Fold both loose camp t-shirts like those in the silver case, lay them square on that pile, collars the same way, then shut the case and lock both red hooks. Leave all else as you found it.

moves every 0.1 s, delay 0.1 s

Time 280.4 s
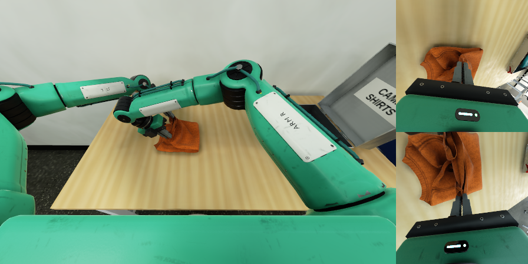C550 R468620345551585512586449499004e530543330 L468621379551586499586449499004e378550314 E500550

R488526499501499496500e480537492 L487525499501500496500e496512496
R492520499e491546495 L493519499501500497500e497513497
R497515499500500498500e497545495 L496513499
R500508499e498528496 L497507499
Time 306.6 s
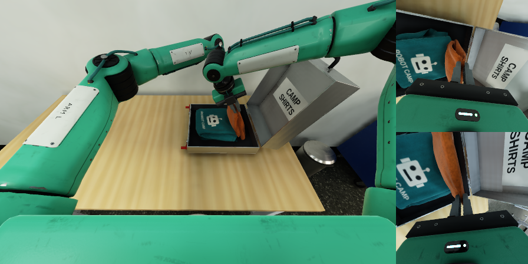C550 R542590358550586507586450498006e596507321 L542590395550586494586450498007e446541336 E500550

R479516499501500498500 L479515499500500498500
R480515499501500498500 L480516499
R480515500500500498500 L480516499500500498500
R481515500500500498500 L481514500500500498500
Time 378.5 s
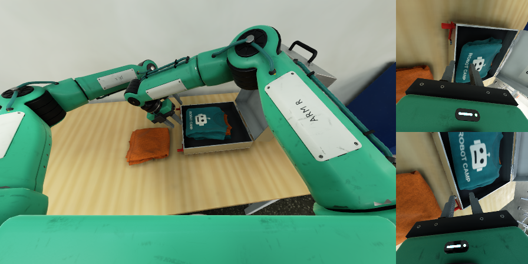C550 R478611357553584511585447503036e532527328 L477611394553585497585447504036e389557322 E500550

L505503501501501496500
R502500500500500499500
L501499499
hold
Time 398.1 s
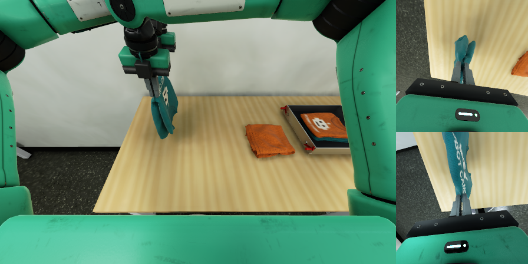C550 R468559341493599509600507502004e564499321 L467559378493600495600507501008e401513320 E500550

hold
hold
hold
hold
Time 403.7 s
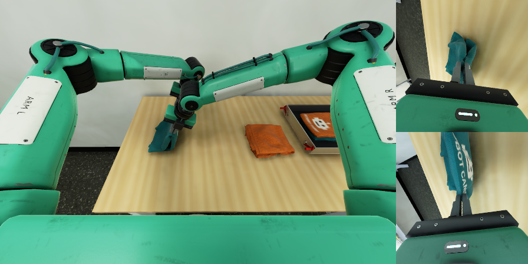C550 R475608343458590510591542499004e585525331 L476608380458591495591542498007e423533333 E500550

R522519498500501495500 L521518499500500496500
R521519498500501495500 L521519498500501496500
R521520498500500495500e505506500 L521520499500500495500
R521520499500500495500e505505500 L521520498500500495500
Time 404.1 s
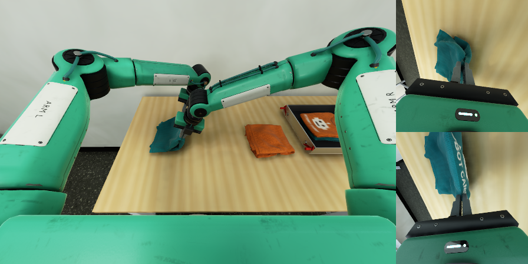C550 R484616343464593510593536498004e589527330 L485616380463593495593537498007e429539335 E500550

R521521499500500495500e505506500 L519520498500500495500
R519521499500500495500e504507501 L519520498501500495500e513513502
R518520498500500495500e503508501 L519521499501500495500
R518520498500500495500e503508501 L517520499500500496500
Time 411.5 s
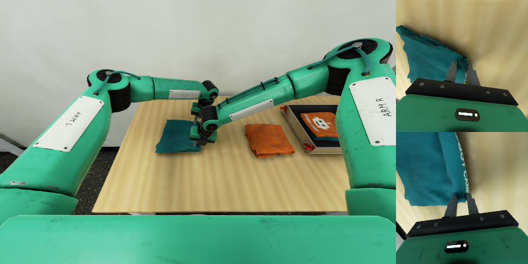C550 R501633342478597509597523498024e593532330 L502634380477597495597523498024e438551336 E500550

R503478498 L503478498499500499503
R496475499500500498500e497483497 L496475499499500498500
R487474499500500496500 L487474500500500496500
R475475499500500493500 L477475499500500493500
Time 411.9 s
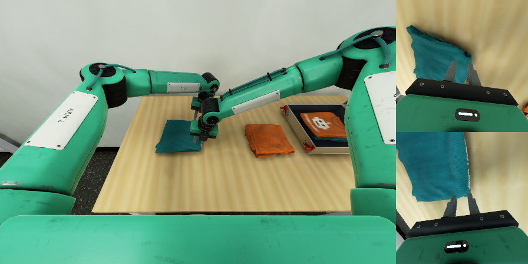C550 R501624342479597509598521498027e594527329 L502624380479598495598521498027e436547336 E500550

R468479500500500490503 L467478500500500490503
R464485500500500489500 L464485500500500489500
R464492499500500490500e446494505 L464493500500500490500
R465497499501500491500 L466497500499500491500
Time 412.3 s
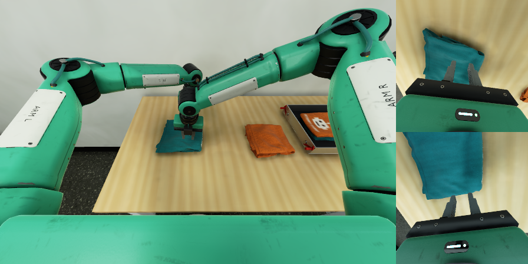C550 R488617343493599509600507498030e578520331 L489617380493600495600507498030e419543334 E500550

R466498500502500491500 L466499500499500491500
R465499500503500491500 L465500500500500491500
R465499499503500492503 L465499500500500491500
R465499499502500492500e451506494 L465499500500500492500
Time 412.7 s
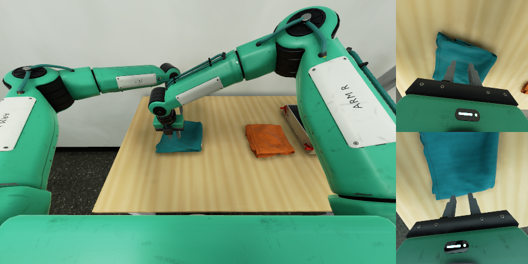C550 R473617343507599512600494498030e556520331 L474617380506600495600494498030e400545328 E500550

R467500500501500493500e453509493 L467500500500500493500
R468503500501500494500e459516494 L469504500499500494500
R471508499501500495500e469531499 L471508500499500495500
R475512500501500496500e475535500 L474511501500500496500
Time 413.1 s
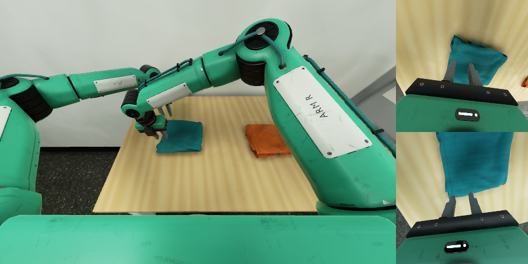C550 R459618343517598513599483498033e537524328 L460618381517598494599483498030e387548321 E500550

R480513500500500497500e480535500 L479512500
R485510499e485526499 L485511499500500499500
R490508498e489519499 L490507499500500499500
R496504499501500500500e493511499 L495503499
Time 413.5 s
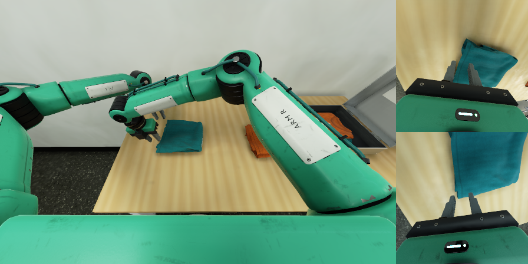C550 R451623343521597513598479498033e528537328 L452624381520598494598480498030e380552316 E500550

Re497507500
hold
hold
hold
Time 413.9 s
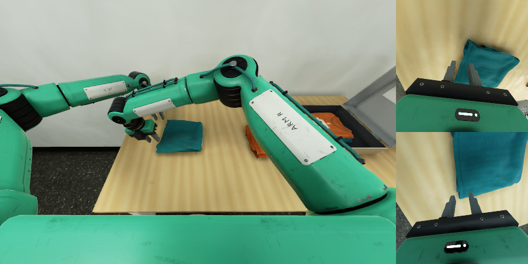C550 R450624343521597514598479498033e526539328 L451624381521598494598479498030e379552315 E500550

hold
L501498499
R502499499 L502498499
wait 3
R502504502500499499497 L502504498499499499500
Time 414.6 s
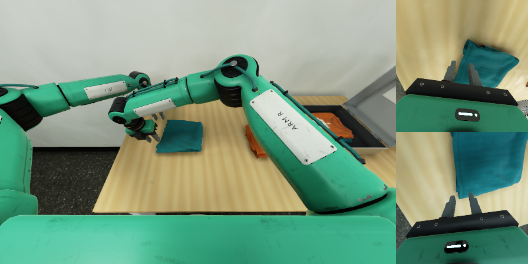C550 R450624343521597514598479498033e527539328 L451624381521598494598479498030e379552316 E500550

R503510505501498499500 L504510497498498499500
R503515508502497499500e499516501 L506516496498498499500
R504517510502496499497e500522502 L508518496497498499497e507509504
R504519510502496499500e499523502 L508519495497497498500e507509505
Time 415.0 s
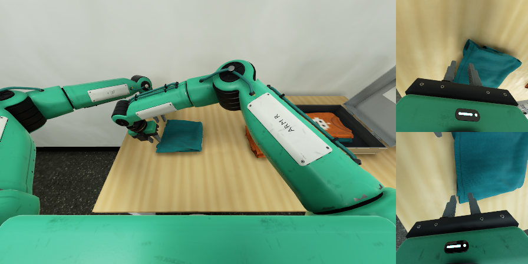C550 R451629346522596516598478501027e526542328 L452629380522597492597478501030e380554316 E500550

R504518510502496499500 L508518495497497498500
R503516508502496499500e499520501 L506516495497497499500
R502512506502497499500e499516500 L505512497498498499500
R502506504 L503506498
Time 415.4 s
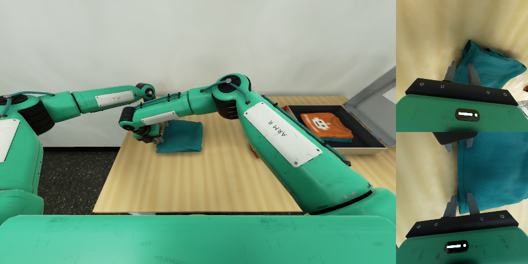C550 R452637350522596519597476506027e527551329 L455637379525596488597476506027e382559317 E500550

R501501501
hold
hold
L501499499
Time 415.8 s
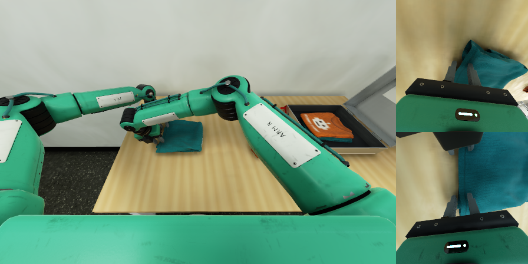C550 R452638351523595520597476506027e526552329 L455638378525596488597475506027e382559318 E500550

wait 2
R501499499
R502500499 L501500499
R502501499 L502501499
R502501500 L502502499
R501501500 L501502498
R501501499500500500497 L501501498
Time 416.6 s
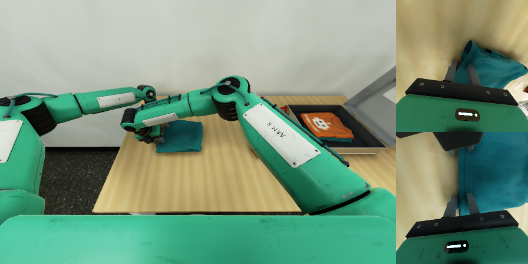C550 R452638351523595520597476506027e527552329 L456639378525596488597475506027e383560318 E500550

R501501499500500500496 L501501499
R501500499500500500509 L502501499
R502500499500500500492 L502502499500500500495
R502500499 L502501498
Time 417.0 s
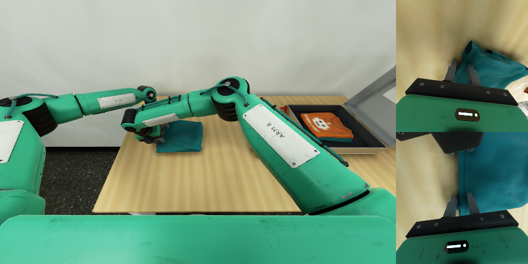C550 R452639351523595520597476506027e526553329 L456640378525596488597475506027e383560318 E500550

R502500500500500500490 L503501498500500500493
R503500500 L503500499500500500493
R503501499 L503500499500500500493
R503501499500500500497
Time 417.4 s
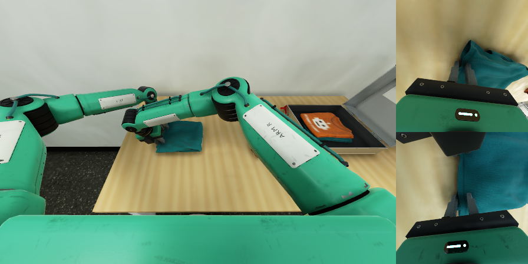C550 R453640352523595520597475506016e527553329 L457640378525596488597475506016e383561318 E500550

hold
hold
hold
R501499499501500500493 L501499499500500500494
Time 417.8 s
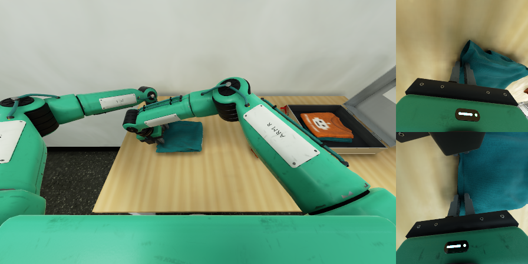C550 R453640351523595520597475506013e527554329 L457640378525596488597475506012e383561318 E500550

R501499499501500500493 L501499499500500500494
hold
hold
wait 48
R502493499500500501500 L502493499500500501500
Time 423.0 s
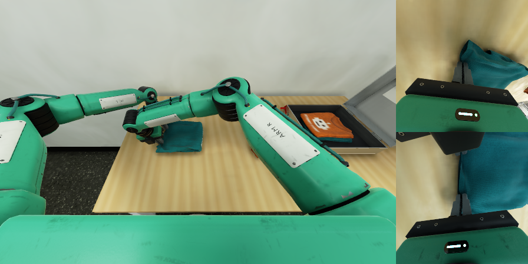C550 R453640351523595521597475506003e527553329 L457640378526596488597475506003e383561318 E500550

R503487499500499502500 L503487499500500502500
R504481499500499503500 L505480499500500503500
R505478499499500503500 L505477499500500504500
R505476498499500503500 L505475500500500504500
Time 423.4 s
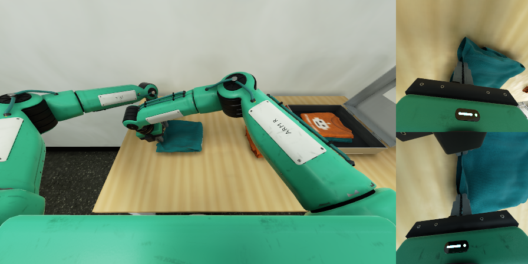C550 R454634351520596521597478507003e530551330 L458634378523597487597478507003e384558319 E500550

R505476499500500503500e510485503 L505476499500500503500
R504480499500500503500 L504479499500500502500
R504484498 L503484499500500502500
R503491498 L503491500
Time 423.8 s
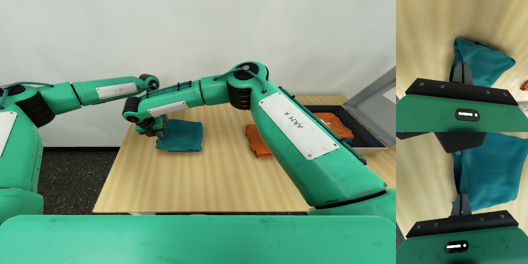C550 R456626351516597520598482507003e535544332 L459626378519597488598482507003e385553320 E500550

L502496499
hold
hold
hold
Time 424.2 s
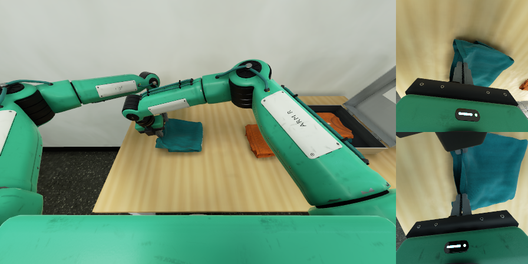C550 R456624351516597520598482507003e536543332 L460624378518598487598483507003e386552320 E500550

hold
R503494499500500501500 L503494499500500501500
R506489499500500502500 L504489499
R510483499 L507483499501500502500
R513480497500501502500 L509480498502500503500
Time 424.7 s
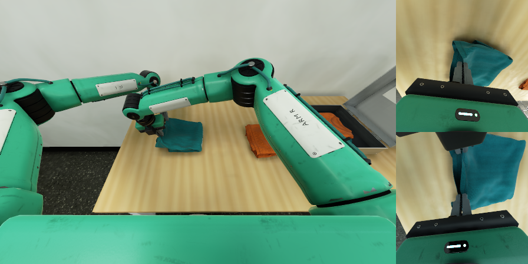C550 R457623351515597520598484507003e539542332 L460622378517598487598483507003e386551320 E500550

R517475497500501503500 L512475497502500503500
R521473497500501504500 L515472498502500503500
R523472498500501504500e531482502 L518472498501500504500
R525474497500500504500 L520473498501501504500
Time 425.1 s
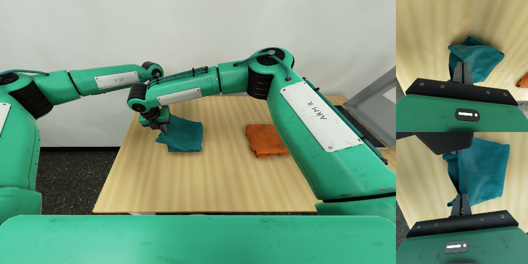C550 R464613350511597520599488506003e548536334 L465613378513599490599487506003e389545322 E500550

R525476497499500504500 L521476498501501504500
R526478498499501504495 L523478498501501504500e522484509
R527481498500501504500 L524481498500500505500
R529483498500501504500 L526483498500500505500
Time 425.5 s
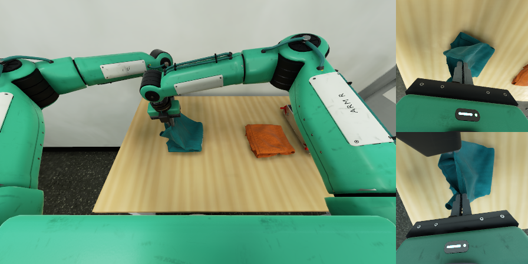C550 R474603350505598519600494505003e563530334 L473603377507599491600493505003e396538325 E500550

R531486498500501505500 L529485498500501505500
R532486498499501505500 L532485499500502505500
R534487498499501505500e542498493 L535487498500501506500
R534488498500502505500e544496490 L536488498500501505500
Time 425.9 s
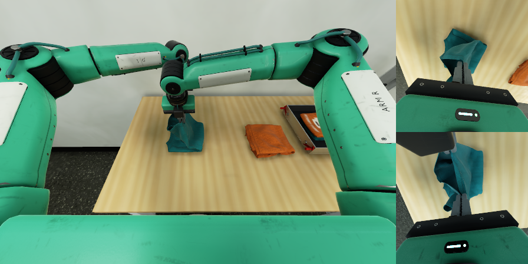C550 R486596350498598519600501504002e579528333 L485596377500600491600501504003e409534329 E500550

R534490497500502505500 L536490498500501505500
R534493498500501504500 L536492498501501504500
R533496498500501503500 L536496498501502503500
R532500498 L533499498
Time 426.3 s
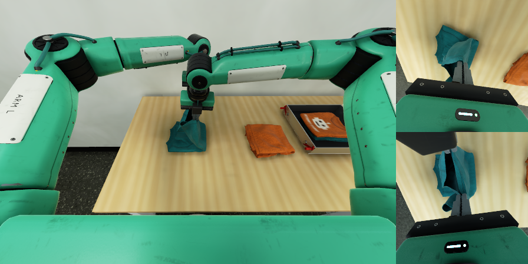C550 R501592349492598519600508502002e597527328 L500592377492599491600508502003e425530333 E500550

R532504498500502501500 L533504498501501501500
R532508498501502501500e531506486 L533508498502501501500
R532512498e529507486 L533512498502502501500
R531514498502502500500e528510486 L532514498502502500500
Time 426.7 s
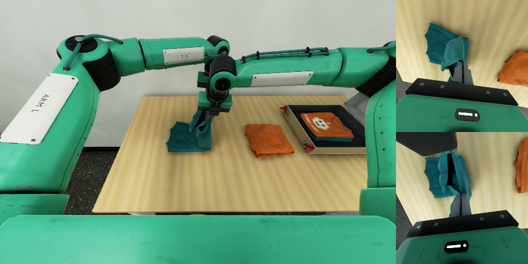C550 R514594349490597520599511500002e611529322 L515594377490599492599510500003e440532334 E500550

R530517498502502500500e526512486 L531516498502502500500
R529519498502501500500 L529518498503501500500
R527519498502501500500 L527519499
R525520498502501499500 L525520499503500499500
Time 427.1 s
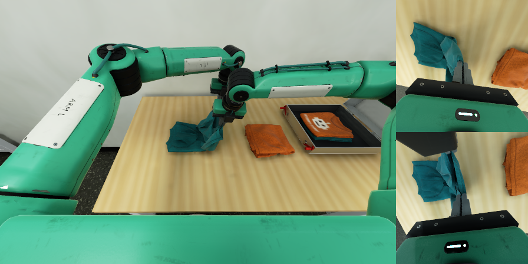C550 R528601349490597523599511498002e623534316 L528601376489599495599511498003e453536334 E500550

R523521499502500498500 L523522498
R521524498502500498500 L521523498502501498500
R521527498502500498500 L520526498502501497500
R520529499502500497500e510513493 L520528499503500496500
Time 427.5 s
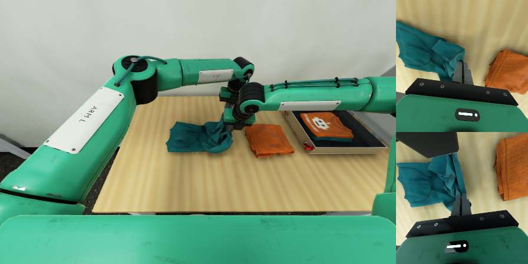C550 R538611348491596526600509498002e631540311 L539611376490599498599510498003e462542333 E500550

R519529499502500496500e507511495 L519529499503500496500
R518529498502501496500e505512496 L517529499502500497500
R517529498502501497500e507513495 L516529499502500497500
R515528498502500497500 L515527498502500497500
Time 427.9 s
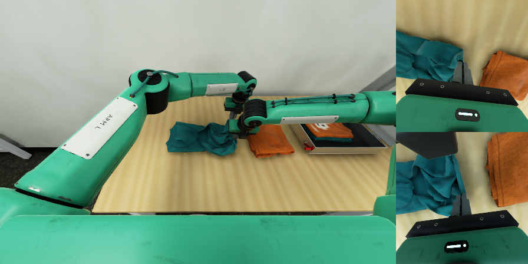C550 R546624348496596529600505498002e634545308 L547623376495600501600505498003e469550332 E500550

R513524498 L512524498502500497500
R510520499501500498500 L509521498
R507515499 L506515499501500498500
R504510499500500498500 L504510499
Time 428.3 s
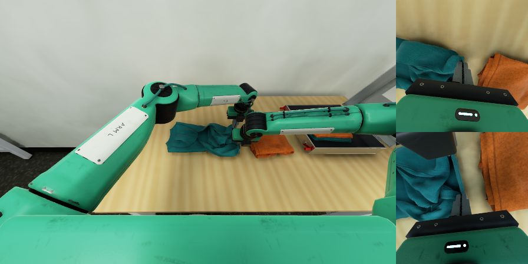C550 R552635348499595531600502498002e636551306 L553635376498600503600502498003e474558330 E500550

R502505499500500499500 L502505499
L500500499
R499499499
hold
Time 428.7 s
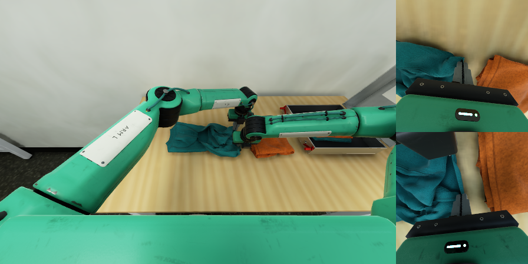C550 R554639348500595531600501498002e637552306 L555638376499600503600501498003e476560330 E500550

hold
hold
R498499499 L498499499
L497499499
R498499499
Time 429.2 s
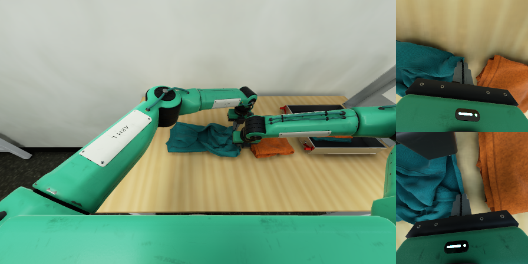C550 R553638348500595531600501498002e636552306 L554638376499600503600501498003e475560330 E500550

hold
hold
R499499499500500500520 L499499499500500500519
hold
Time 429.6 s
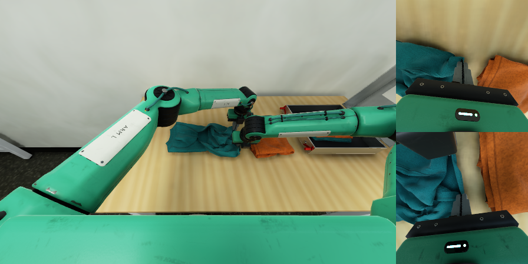C550 R553638348500595531600501498002e636552307 L554638376499600503600501498003e475560330 E500550

hold
hold
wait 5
R499498499 L499497499
R499493497 L499493499
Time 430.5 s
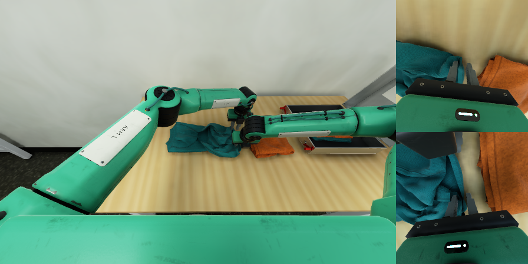C550 R553638348500595531600501498022e636552307 L554638376499600503600501498022e475560330 E500550

R499487495 L499487499
R500481493501500499500 L499480499500500499500
R500477492501500499503e503487496 L499475498500500499503
R499475493500500499500 L498474499500501499500
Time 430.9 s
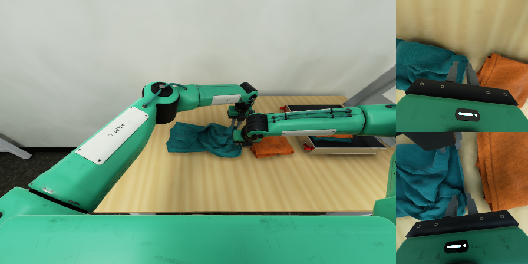C550 R553633346500595531600500498022e637550305 L554632376500600503600500498022e474557330 E500550

R499477494499499499500 L496475500500502500500
R498479496499496498500 L491476500500505500500
R499482496498492497500 L487479500499508500500
R498483497497489497500 L481481500499512500500
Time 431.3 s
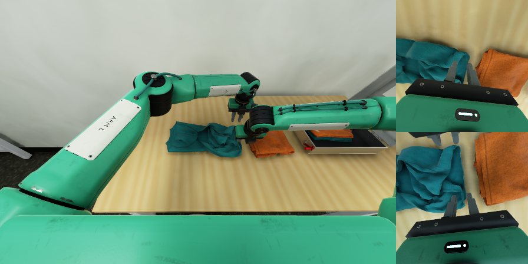C550 R553623344501595530600498502025e638544304 L552622376500600503600500493025e470551332 E500550

R498485497496486496500 L476482500499514500503
R498486497496484495503 L472482500499516500500
R498488497495483495500e498489501 L470485500499518501500
R498489498495482496500e499490500 L469488500499519501500
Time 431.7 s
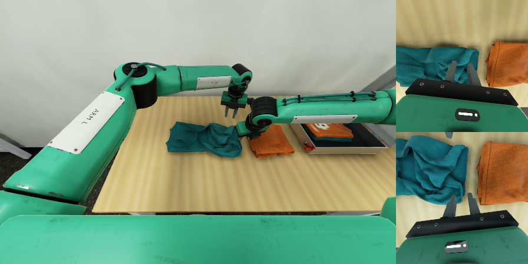C550 R553617343501597525597493524028e638540303 L542614377501600502596500471028e460546334 E500550

R499491499495482496500e498493501 L469489501499519500500
R499492499496483496500e498494501 L470492500499518500500
R498492499496484497500e498493501 L471494500499517500503
R498493499496485498500 L473497500499515500500
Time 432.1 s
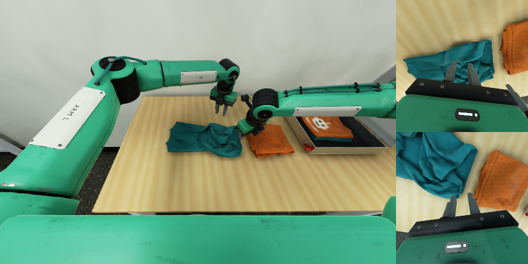C550 R553614343501598519587490549028e638536303 L529611377501600501584500446028e447543336 E500550

R497494500497486498503 L475498500499514500500
R496495501497486498500 L476500498500514501500
R495495503497486498500 L476499498500514501500
R494495505497487498500 L476499498500513500500
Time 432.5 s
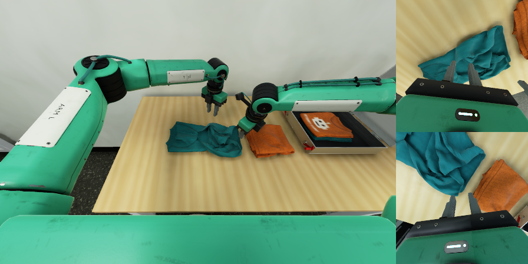C550 R552611344500599514574490567031e637535304 L519610377500600500571500429031e437542336 E500550

R493496506498487498500 L476499498500513500500
R491496507498486498500 L476500497500514500500e481497498
R491495509497486498500 L476500497500515500500e479498497
R490495510497486498500 L476499497500515500500
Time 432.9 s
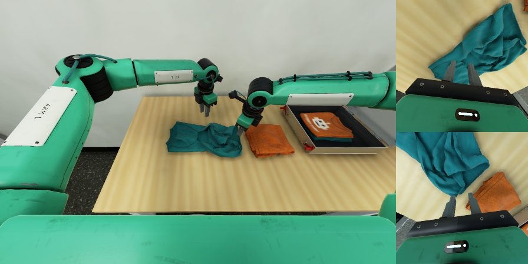C550 R549610347500599511559491581031e634534307 L509611377500600500555500416031e428541335 E500550

R489496511498486499500 L475500496500514500500
R488497512498485499500 L476501496500514500500
R488497513498485499500 L476501495500515500500
R486497514497485499500e482498514 L476501495499515500500
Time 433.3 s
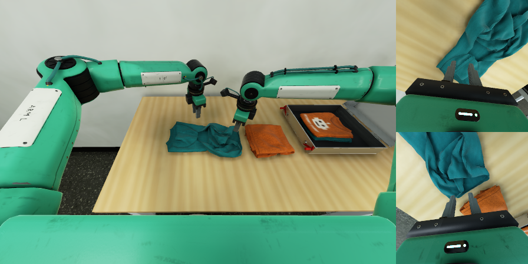C550 R545609352500600507540494592031e629534311 L499611376500600501535500406031e418542334 E500550

R486497515497485499500 L476501495500515500500
R486497515498485499500 L476501495500515500500
R487497515498486500500 L477501495500514500500
R488498514498487500500 L480501495500512500500
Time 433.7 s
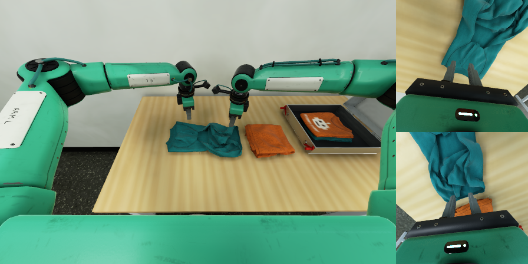C550 R539608359500600503518497598031e622533317 L489612374500600500514500401031e408542331 E500550

R490499512498489500500 L484502495500511500500
R492499509499492500500 L488501496500508500500
R494499506500495500500 L492501497500505500500
R497499502500497500500 L496500498
